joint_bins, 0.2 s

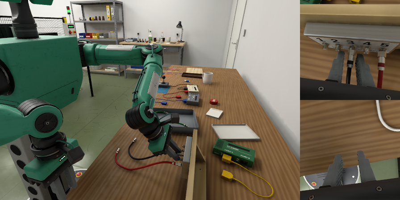R joints 115 69 -122 138 -96 76 -110, 406 -300 125, 9 0 -100, -5 -100 0, 26. L joints 93 4 -110 89 55 -83 -92, 651 -41 79, 59 22 -78, -1 -96 -28, 21. Torso joints 599. Base. Camera 694 -524 511, -26 87 -41, 96 29 0

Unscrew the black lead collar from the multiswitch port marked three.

128 127 128 128 128 128 128 61 130 101 112 101 137 97 102 48 128 128 128 128
